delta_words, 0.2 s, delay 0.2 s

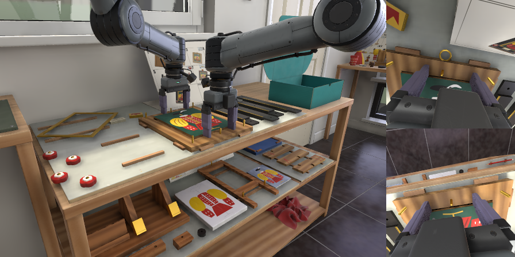R 81 286 729, 1 100 -2, -79 0 -62, 94. L -71 285 950, -1 100 2, 79 0 62, 94. Base. Camera 326, 0 36 93, 100 1 0

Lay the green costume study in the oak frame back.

R left 3 up 1 away 4 tipaway 1 tipleft 1 L right 3 down 3 near 4 tipnear 1 tipright 1 B500500500
